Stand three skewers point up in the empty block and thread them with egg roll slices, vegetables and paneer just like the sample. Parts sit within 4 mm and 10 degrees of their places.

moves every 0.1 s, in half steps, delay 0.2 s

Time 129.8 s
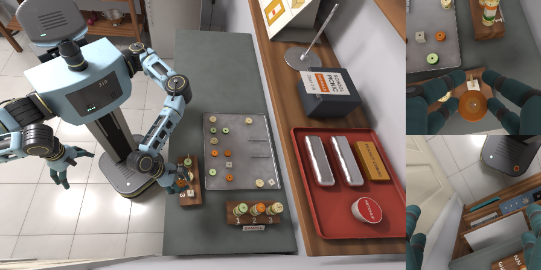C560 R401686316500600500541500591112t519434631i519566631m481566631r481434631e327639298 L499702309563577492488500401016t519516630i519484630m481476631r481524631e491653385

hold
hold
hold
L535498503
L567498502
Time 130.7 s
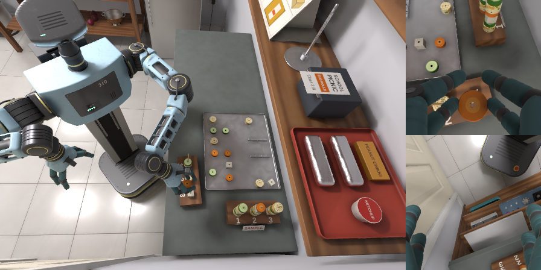C560 R401686315500600500541500591112t519434631i519566631m481566631r481434631e327639298 L507702309564577492488500401016t519516630i519484630m481476631r481524631e493653387

L500522503
L497538502
L497568500
L498598497
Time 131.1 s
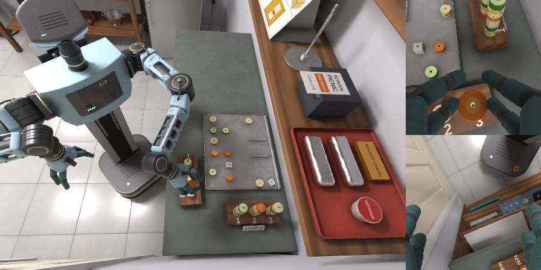C560 R401686315500600500541500591112t519434631i519566631m481566631r481434631e327639298 L510705309563577492488500401016t519516630i519484630m481476631r481524631e493654387

L496620495
L498620497
L497592500
L498556504
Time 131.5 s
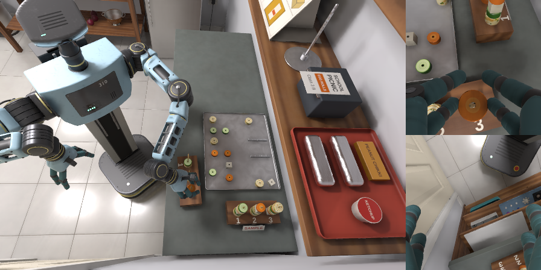C560 R401686315500600500541500591112t519434631i519566631m481566631r481434631e327639298 L510719308564577493488500401016t519516630i519484630m481476631r481524631e492661385

L498524504
hold
hold
hold
